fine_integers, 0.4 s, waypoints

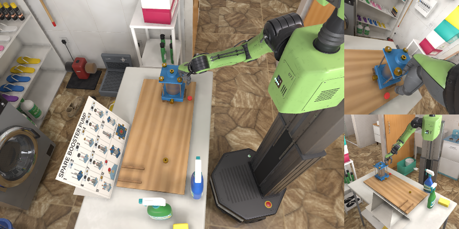R 372 -385 211, 0 0 -100, 39 -92 0, 24, tips 15 22 125, 13 78 126, 6 44 74, -10 40 66. Base. Camera 531 427 1169, -5 -54 -84, -98 19 -7
37175,-38525,21128,-30773,-6231,42,2392,1522,2213,12469,1339,7845,12581,645,4366,7447,-974,3995,6563,0,0,0

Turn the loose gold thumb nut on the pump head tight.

37632,-37186,21128,-30355,-8099,32,1922,1539,2236,12475,1441,6899,12454,638,4402,7411,-976,3994,6573,13,0,7
